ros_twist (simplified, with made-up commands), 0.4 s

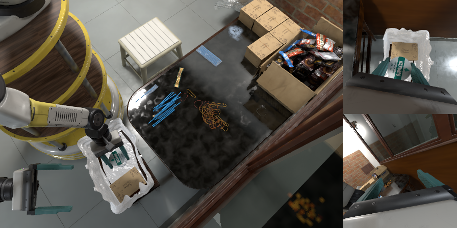R 597 -94 725, 61 78 -14, 72 -62 -32, 110. L 554 54 484, 41 -8 -91, -21 -98 0, 62. Camera 856 114 1452, -31 23 -92, 64 77 -2

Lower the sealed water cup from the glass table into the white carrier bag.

right_twist: {linear: {x: 0.000, y: 0.000, z: 0.000}, angular: {x: 0.00, y: 0.00, z: 0.00}}
right_gripper: {position: 0.110}
left_twist: {linear: {x: -0.005, y: 0.003, z: -0.159}, angular: {x: -0.02, y: 0.00, z: -0.19}}
left_gripper: {position: 0.060}
